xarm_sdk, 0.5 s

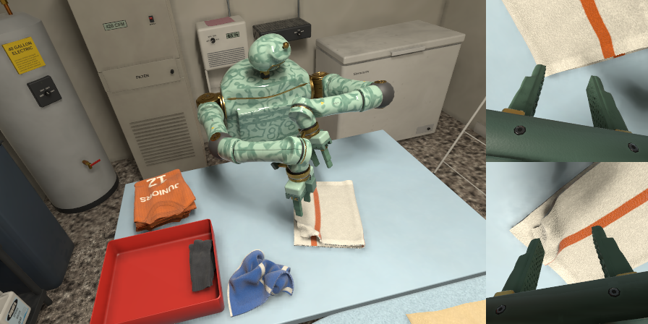R 660 -20 890, 3 9 -100, -75 66 3, 55. L 505 106 911, 25 27 -93, -80 -48 -36, 48. Base. Camera 1304 -243 1584, -80 7 -60, 18 98 -12
right.set_servo_cartesian([659.6, -19.9, 890.5, 178.2, 5.1, -131.2])
right.set_gripper_position(425)
left.set_servo_cartesian([504.6, 105.9, 911.0, -159.0, 5.4, -57.2])
left.set_gripper_position(369)
base.move(0.0, 0.0, 0.0)

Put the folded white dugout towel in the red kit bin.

right.set_servo_cartesian([636.4, -12.3, 884.9, 178.9, 3.5, -122.6])
right.set_gripper_position(472)
left.set_servo_cartesian([559.9, 123.6, 903.4, -167.4, 5.8, -77.9])
left.set_gripper_position(438)
base.move(0.0, 0.1, 0.0)
